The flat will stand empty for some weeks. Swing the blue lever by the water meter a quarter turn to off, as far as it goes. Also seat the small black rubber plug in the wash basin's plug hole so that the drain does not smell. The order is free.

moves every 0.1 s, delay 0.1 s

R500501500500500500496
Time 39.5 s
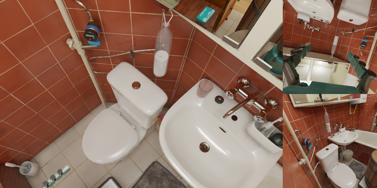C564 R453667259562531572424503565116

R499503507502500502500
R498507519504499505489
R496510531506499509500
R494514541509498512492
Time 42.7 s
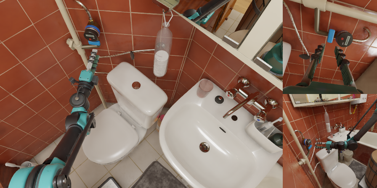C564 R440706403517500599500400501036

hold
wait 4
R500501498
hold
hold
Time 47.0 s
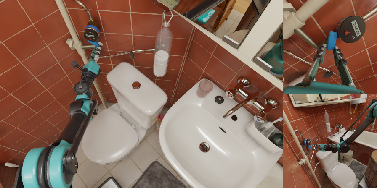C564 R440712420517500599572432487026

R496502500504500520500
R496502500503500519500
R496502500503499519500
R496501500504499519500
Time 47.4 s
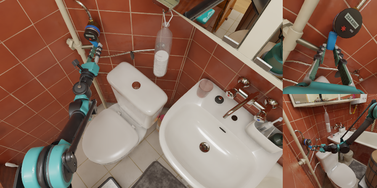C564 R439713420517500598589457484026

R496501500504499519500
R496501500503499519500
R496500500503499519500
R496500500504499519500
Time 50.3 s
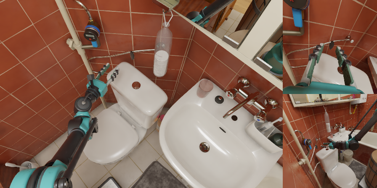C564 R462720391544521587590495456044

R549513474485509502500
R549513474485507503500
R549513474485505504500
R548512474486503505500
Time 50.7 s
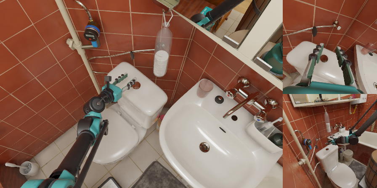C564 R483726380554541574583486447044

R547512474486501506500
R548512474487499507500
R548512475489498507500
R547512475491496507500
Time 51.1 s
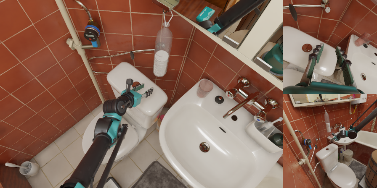C564 R505731368550560563584483449044

R547512475493495508500
R547512475495493508500
R547512475496491507500
R547511475498491506500
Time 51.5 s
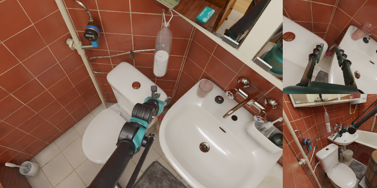C564 R526736358537572559590488458044

R546511475500490506500
R546512475503489505500
R547512476505488504500
R547511477507488503500
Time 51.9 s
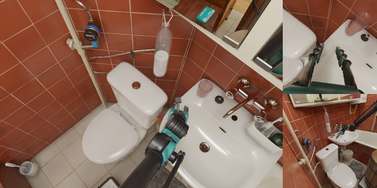C564 R547741347520574564596497473044

R548510480508489501500
R550508489508491500500
R552506499508492500500
R553504509506494499500
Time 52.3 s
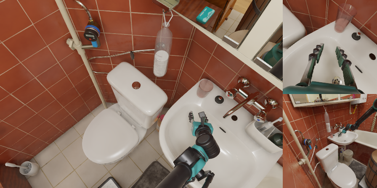C564 R569745339507566575599502490044

R552502516505496499500
R547501519504497499500
R543501518504498499500
R533500515503499499500
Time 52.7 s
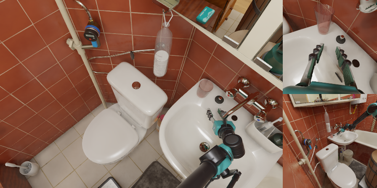C564 R592746345501560580600501498044

R524500510502499499500
R513501506
R505500503
hold
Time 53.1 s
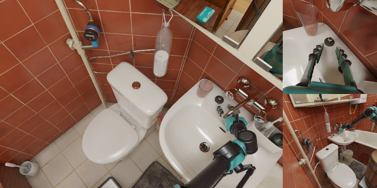C564 R604746349499558582600501501044

R500500501
R500501500501500500500
hold
hold
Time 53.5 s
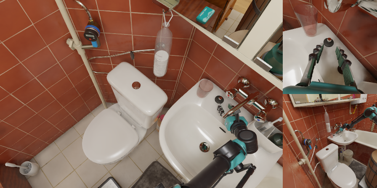C564 R604746350499557582600501500044

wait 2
R499500500
R499500501
hold
R499501500
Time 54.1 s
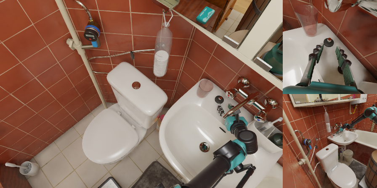C564 R604746350499557582600501500044

hold
hold
R498502510500500499492
R496504520
R496506522
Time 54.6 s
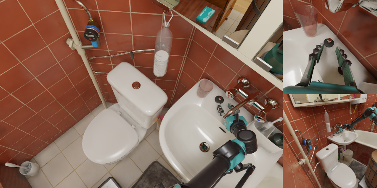C564 R604746352500557582600500500044

R498506518500501500500
R499507516
R500507513
R500504507
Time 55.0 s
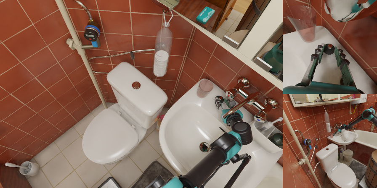C564 R603749361500557582600500500036

hold
hold
R499500500500500500464
hold
hold
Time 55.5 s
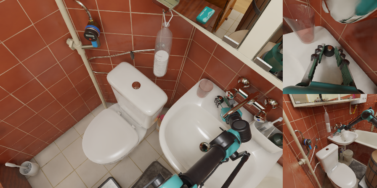C564 R603750362500557582600500500036

hold
hold
hold
hold
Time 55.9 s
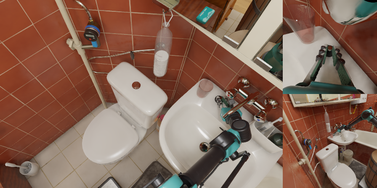C564 R603750363500557582600500500017

hold
hold
hold
R497493493
R495486485499500499500
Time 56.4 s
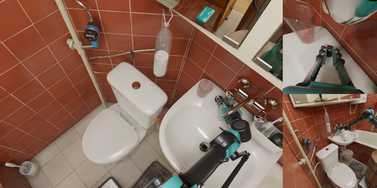C564 R602749361500557582600500500016

R491489474
R488495465498499500500
R486498458497499501500
R485500455496499500500
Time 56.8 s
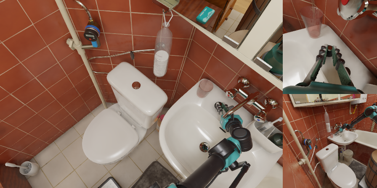C564 R598745349500559581600499500016

R484503454496499500500
R484506454496499501500
R485511454496499500500
R485516456496498500500
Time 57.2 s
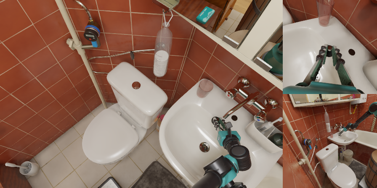C564 R592747329500563578600499501016

R487524460495498500500
R488530464495498500500
R490532469495499501500
R492530475496499501500
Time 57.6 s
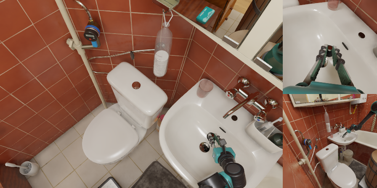C564 R586758312499567574600499503016

R494525481496499500500
R495519486497499500500
R497511492
R499505497
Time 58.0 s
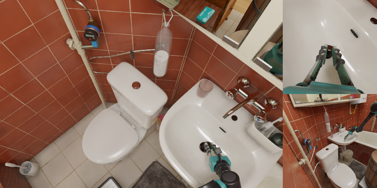C564 R584768304498570571600500504016

R499502499499500500500
hold
hold
hold
R500511502
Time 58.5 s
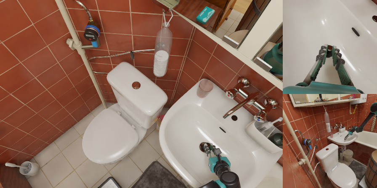C564 R584768304497571571600500504016

R499521504
R499521505
R499517503500499500500
R499514501
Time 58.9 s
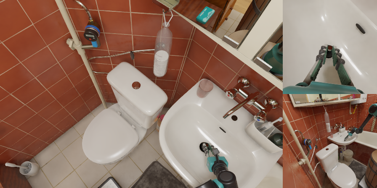C564 R583775305498570571600500504016

R499511500
R500509498
R500508497
hold
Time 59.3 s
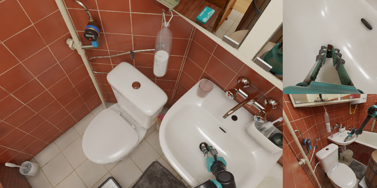C564 R583779305497570571600500505016

R500505500
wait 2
R500503500
R500501500499500500528
hold
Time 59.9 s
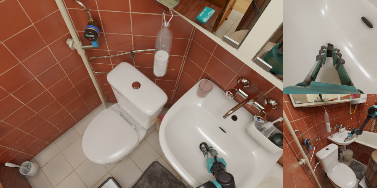C564 R583780304497570572600500505016

hold
hold
hold
hold
